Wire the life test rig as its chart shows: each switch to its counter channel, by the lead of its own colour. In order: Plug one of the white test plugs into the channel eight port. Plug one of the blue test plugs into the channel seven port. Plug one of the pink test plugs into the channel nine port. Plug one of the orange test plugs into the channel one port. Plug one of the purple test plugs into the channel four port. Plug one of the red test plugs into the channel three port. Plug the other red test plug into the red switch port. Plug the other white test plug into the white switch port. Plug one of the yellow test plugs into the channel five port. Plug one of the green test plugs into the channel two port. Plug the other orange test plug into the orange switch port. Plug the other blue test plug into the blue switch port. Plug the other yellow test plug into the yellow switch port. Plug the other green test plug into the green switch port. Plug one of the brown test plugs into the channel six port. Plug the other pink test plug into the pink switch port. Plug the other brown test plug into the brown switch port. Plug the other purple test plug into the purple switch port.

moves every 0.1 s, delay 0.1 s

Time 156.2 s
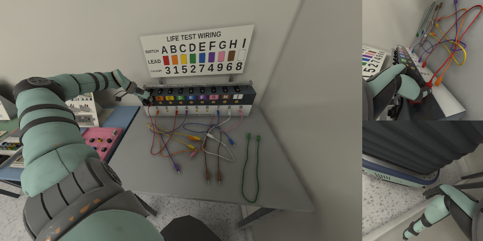C543 R554742177519588456478547585080t513490603i518589604m503590605e538624158 L445598394505595532401500517000t517469603i514452605m506462553e404534320 E541537

hold
L500498499
L500498498
L500498498500500500500
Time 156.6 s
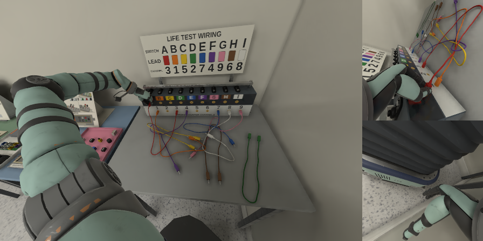C543 R554741177519588456478547585080t513490603i518589604m503590605e538624157 L445597393505595532401500517000t516469603i513452605m506462553e404532320 E541537

Lt502473487i506529484
Lt501490496i502511496
Lt500501500i500499500
Lt500501500i500499500
Lt500501500i500499500
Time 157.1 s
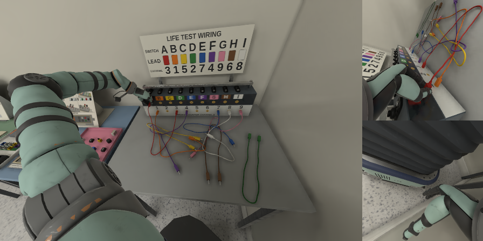C543 R554741177519588456478547585080t513490603i518589604m503590605e538624157 L445597393505595532401500517001t516470604i513450606m506462553e405531319 E541537

Lt500501500i500498500
Lt500505500i500495500m500500501
Lt498507500i499494499m500500502
Lm500501506
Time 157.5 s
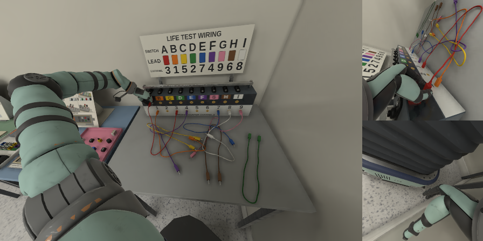C543 R554741177519588456478547585080t513490603i518589604m503590605e538624157 L445597393505595532401500517007t516474604i513446606m506462553e405531319 E541537

Lt498503501i500498500m500501504
L500497498m500501506
L500489492500501500500t499500500
L500482483m500500504
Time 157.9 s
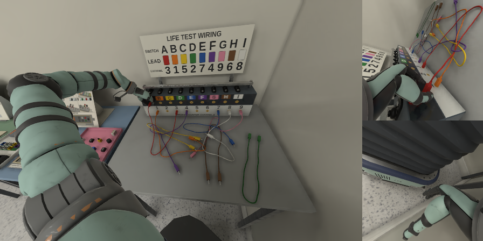C543 R554741177519588456478547585080t513490603i518589604m503590605e538624157 L445597392505595532401500517013t514479605i513443606m506464559e405531319 E541537

L498479469
L495480457t499500500
L493483450
L494486451
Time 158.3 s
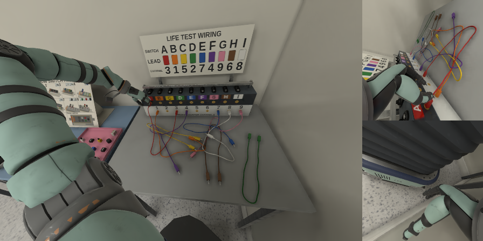C543 R554741177519588456478547585080t513490603i518589604m503590605e538624157 L443589378505594533402499517012t513478604i513443606m506464562e410512311 E541537

L496491466499500500500
L498495483
L499498494
hold
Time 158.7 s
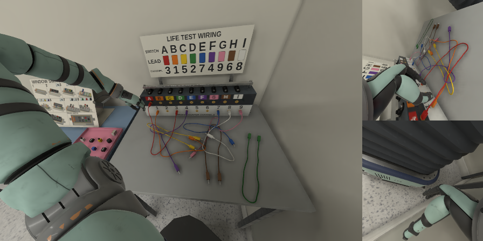C543 R554742177519588456478547585080t513490603i518589604m503590605e538624157 L441586366505594533401499517012t513478604i513443606m506464562e412501301 E541537

L501499499
hold
B500500499
B499499489
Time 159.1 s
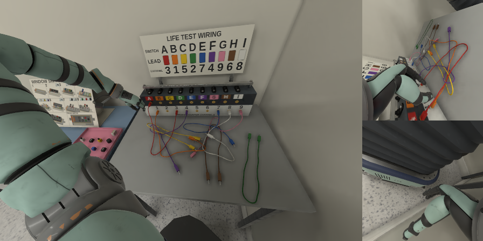C543 R554741177519588456478547585080t513490603i518589604m503590605e538624157 L441586366505595532401500517012t513478604i513443606m506464562e412501301 E541537

B498499472
B497499456
B496499448
B497498450
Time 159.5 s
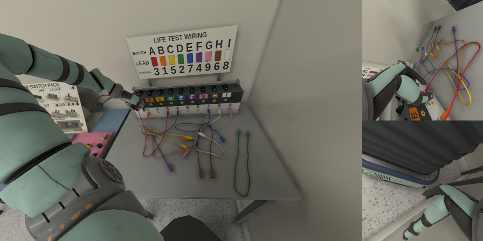C543 R554741177519588456478547585080t513490603i518589604m503590605e539624158 L442586366505595532402500517012t513478604i513443606m506464562e410501299 E541537

B498498461
B498499479
L500498499
hold
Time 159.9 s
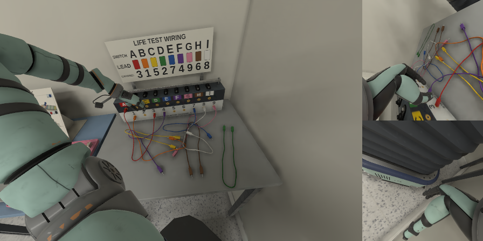C543 R554742177518588456478547585080t513490603i518589604m503590605e537624157 L441586366505595532402499517012t513478604i513443606m506464562e411501301 E541537

hold
hold
hold
L507500497500496500500
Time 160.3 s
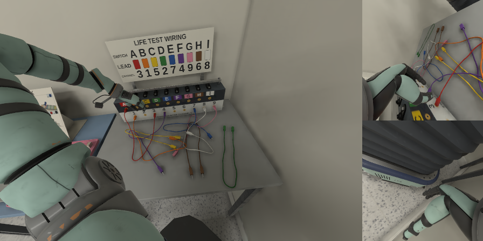C543 R554741177519588456478547585080t513490603i518589604m503590605e538624157 L441586366505595532402500517012t513478604i513443606m506464562e412501301 E541537

L514502495501492500500
L521505494501488499500
L526507493501485499500
L528508493501483499500
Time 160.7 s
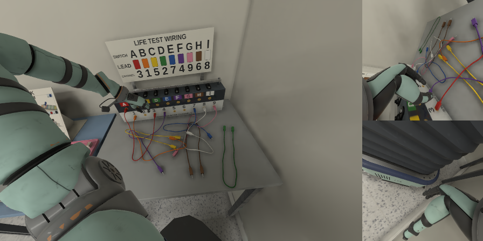C543 R554741177519588456478547585080t513490603i518589604m503590605e538624157 L448589365501594533400500503012t513478604i513443606m506464562e413500300 E541537

L528509492501483499500
L529509492501483500500
L529508492502483500500
L528508492502483499500
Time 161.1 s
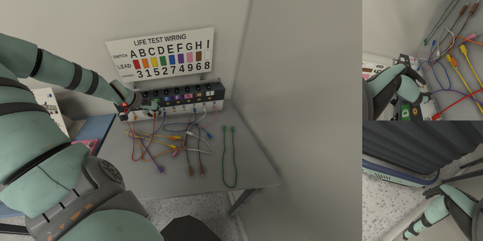C543 R554741177519588456478547585080t513490603i518589604m503590605e538624157 L460594362492594533403500477012t513478604i513443606m506464562e413500300 E541537

L528509493501483499500
L529509493501483500500
L529509493502484500500
L529509493502484500500
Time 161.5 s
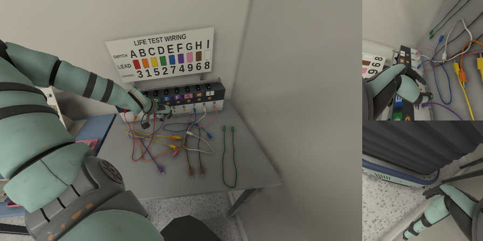C543 R554741177519588456478547585080t513490603i518589604m503590605e538624157 L473598359484594532412501453012t513478604i513443606m506464562e411507307 E541537

L528508494502483500500
L525508495502483500500e483607536
Re499501499 L524509495502483500500e504608533
L527509493502484501500e529585530
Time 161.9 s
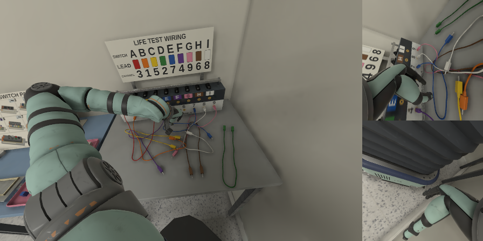C543 R554741177519588456478547585080t513490603i518589604m503590605e537624157 L484602356477593528427502432012t513478604i513443606m506464562e404538322 E541537

L530508492502484502500
L531509492502483502500
L529510493503484501500
L521511495503488501500e537519512
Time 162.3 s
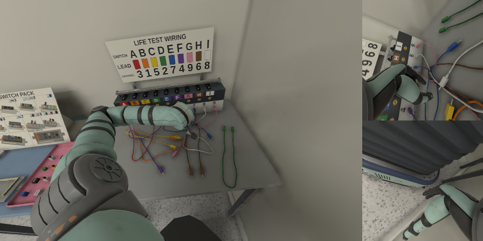C543 R554741177518588456478547585080t513490603i518589604m503590605e537624157 L496608353469593522447502416012t513478604i513443606m506464562e420568333 E541537

L512511497502493501500
L505509498501497500500
L501505499500499500500
L500502499
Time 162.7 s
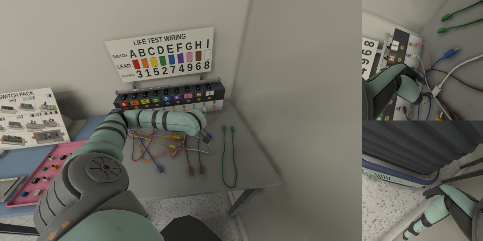C543 R554741177519588456478547585080t513490603i518589604m503590605e537624157 L501612352467592521455504411012t513478604i513443606m506464562e432575336 E541537

L500500499
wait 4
L499499499
hold
L499498499
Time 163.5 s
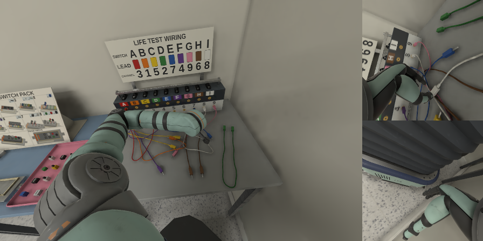C543 R554741177519588456478547585080t513490603i518589604m503590605e537624157 L501613352466592521455503411012t513478604i513443606m506464562e432575336 E541537

hold
hold
L498507500
L497515501501499501500
L497515500
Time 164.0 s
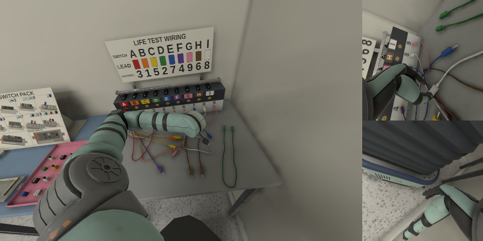C543 R554741177519588456478547585080t513490603i518589604m503590605e537624157 L500615352466592521455504411012t513478604i513443606m506464562e431576336 E541537

L498511499500500500500
L499506499
L500503499
hold
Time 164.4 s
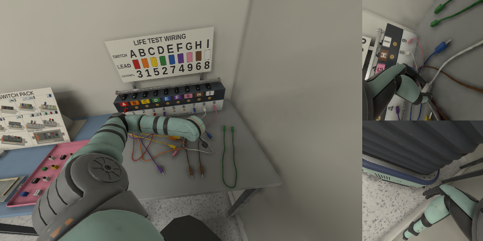C543 R554741177519588456478547585080t513490603i518589604m503590605e537624157 L500620352466592521455504411012t513478604i513443606m506464562e431579334 E541537

hold
Lt500498500i499503500
Lt500496500i500506500
Li500506500
Lt500496501i501506500
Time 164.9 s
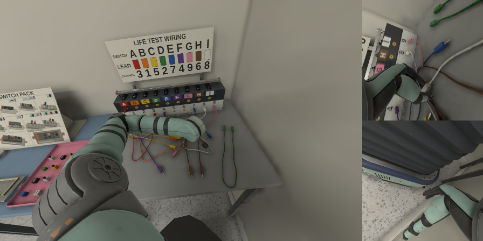C543 R554741177519588456478547585080t513490603i518589604m503590605e537624157 L500621352466592521455504411008t513476604i513447606m506464562e431579334 E541537

Lt500497500i501506500
Lt500496500i501506500
Lt500498499i500502499
Lt501495499i501506498
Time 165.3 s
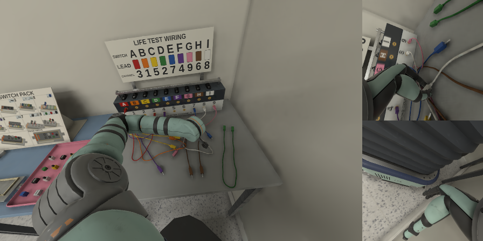C543 R554741177519588456478547585080t513490603i518589604m503590605e537624157 L500621352466592521455504411003t513473605i514451606m506464562e431579334 E541537

Lt501491497i501509496m500500498
Lt501488496i502512495m500500497
Li502511496
Lm500500497
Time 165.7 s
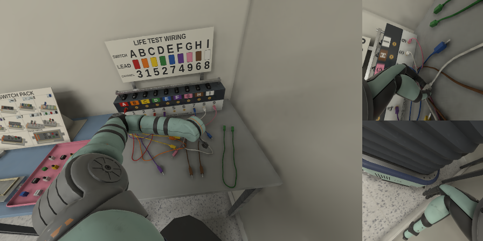C543 R554741177519588456478547585080t513490603i518589604m503590605e537624157 L500621352466592521455504411002t513472604i513453605m506464560e431579334 E541537

Lt501489497
Lm500500497
hold
Lt501488496i502514495m500500497
L500493499t502483494i503518492
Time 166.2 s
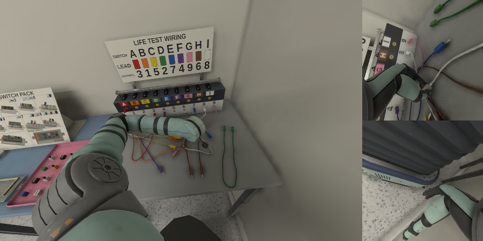C543 R554741177519588456478547585080t513490603i518589604m503590605e537624157 L500621352466592521455504411001t513472604i514452606m506463556e431579334 E541537

L500486500t502482493i503519491m500500498
L503479502500503500500t502481493m500499498
L506474505499506499500
L511478510499510499500
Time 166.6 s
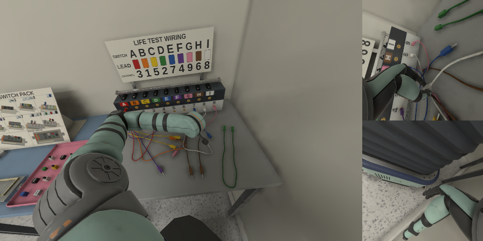C543 R554741177519588456478547585080t513490603i518589604m503590605e537624157 L501614353467592522453503412001t513472604i514453605m506463553e431576335 E541537

L515484514498514499500
L517486515498515498500
L517487515498516498500
L517487516498516498500
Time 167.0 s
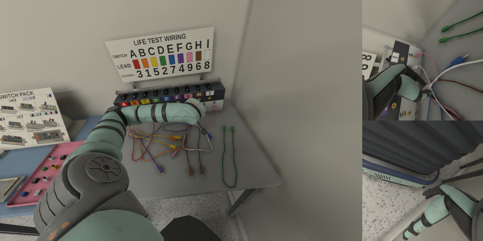C543 R554741177519588456478547585080t513490603i518589604m503590605e537624157 L508608360473593525436502423002t512472604i514453605m506462553e431572336 E541537

L517487516498516498500
L517487516498516498500
L517487516498516498500
L517487515498516499500
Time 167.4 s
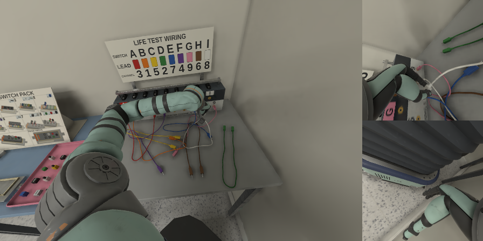C543 R554741177519588456478547585080t513490603i518589604m503590605e537624157 L516603367481594527419501441002t512472604i514453605m506462553e432570337 E541537

L517487515498516499500
L517487516498515499500
L517487516498515499500
L517487515498516499500
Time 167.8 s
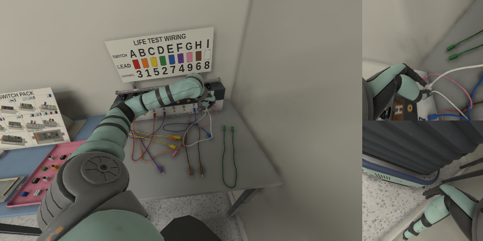C543 R554741177519588456478547585080t513490603i518589604m503590605e537624157 L524598374488596527408499461002t512472604i514453605m506462553e436569339 E541537

L516489516499516499500
L514494517499513500500
L510499517499510500500t504480492i503518492
L505503513500506500500
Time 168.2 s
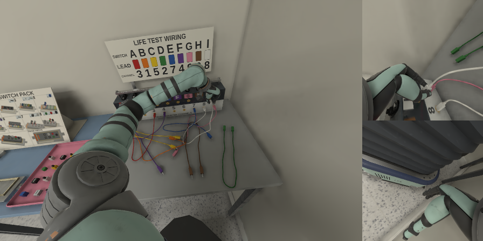C543 R554741177519588456478547585080t513490603i518589604m503590605e537624157 L531595382494596526402499482002t512472604i514453605m506462553e444569341 E541537

L501505509
L500504505
L500502502500500500500
L500500500t503482493
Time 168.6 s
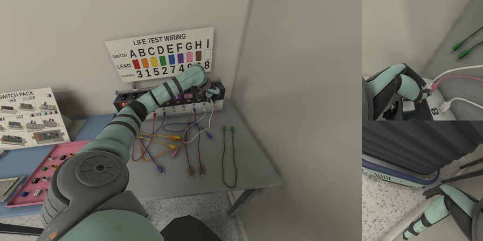C543 R554741177519588456478547585080t513490603i518589604m503590605e537624156 L532597386495596526401499486001t513471604i513453605m506462553e448570341 E541537

L500499500
hold
hold
hold
L499498501
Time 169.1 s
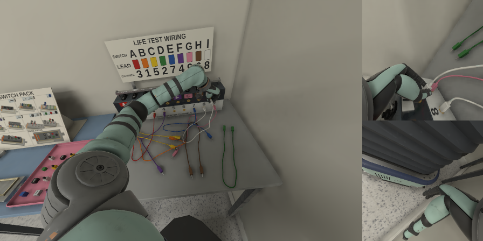C543 R554741177519588456478547585080t513490603i518589604m503590605e537624156 L532598386495597526401499486001t513471604i513453605m506462553e448570341 E541537

L499498503501501500500
L499498504
L499498504
L500498503
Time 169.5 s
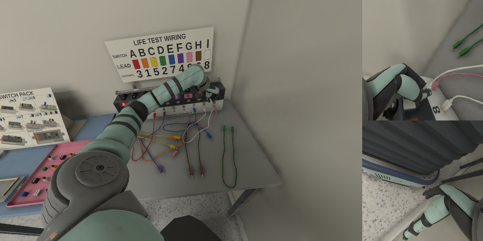C543 R554741177519588456478547585080t513490603i518589604m503590605e537624156 L531598388495596526401499487001t513471604i513453605m506462553e448570341 E541537

L500498502
L499499501
hold
hold
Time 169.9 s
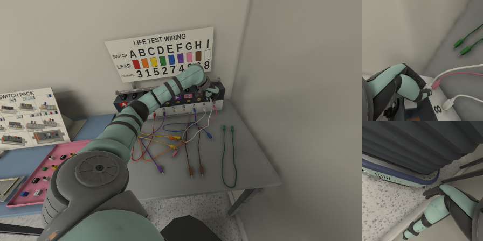C543 R554741177519588456478547585080t513490603i518589604m503590605e537624157 L532598389495596526401499487001t514471604i513453605m506462553e449570341 E541537

hold
L499498499504500500500t501484494i503517493
L499498499508500500500t501485495i503515494
L500499499506500500500t501487495i502514494
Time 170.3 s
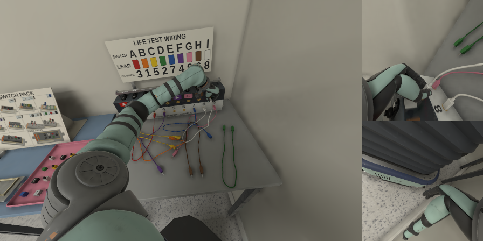C543 R554741177518588456478547585080t513490603i518589604m503590605e537624157 L531598389495595530401499487001t514471604i515453606m506462553e448570341 E541537

L500499499t501487496
Lt501488496i500513494
Li501513495
Lt501484495i502516494
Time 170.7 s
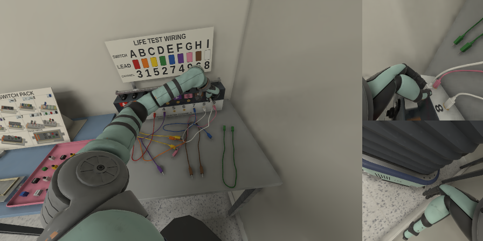C543 R554741177519588456478547585080t513490603i518589604m503590605e537624157 L532598389495594534401500487002t514472604i514453605m506462553e448571341 E541537

L498498500t503473488i505526486m500500501
Lt505463479i506536475
L498499502t505463478i505536474
L498500506m500500499
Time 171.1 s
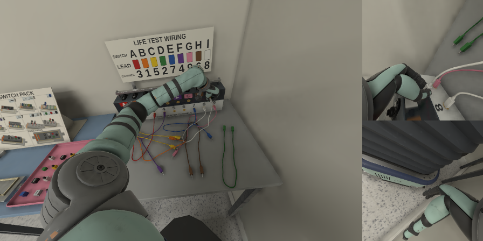C543 R554741177519588456478547585080t513490603i518589604m503590605e537624157 L531598389495594534401500487000t513471604i514453606m506462554e447571341 E541537

L497500509
L496499509501499500500
L496499511
L495501512
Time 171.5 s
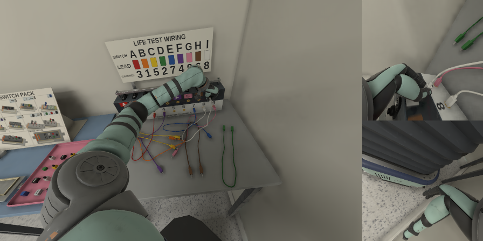C543 R554742177518588456478547585080t513490603i518589604m503590605e537624158 L531598392495594534401500487000t515470604i514453606m506462553e448571342 E541537

L495501510
L496501507
L498500505
L499499503
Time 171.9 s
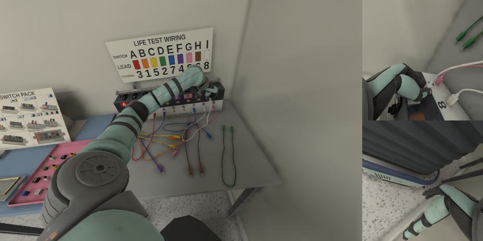C543 R554742178518588456478547585080t513490603i518589604m503590605e537624158 L531598394495594534401500487000t515470604i514453606m506462553e449571342 E541537

L499499502
hold
hold
L499498499500500500500
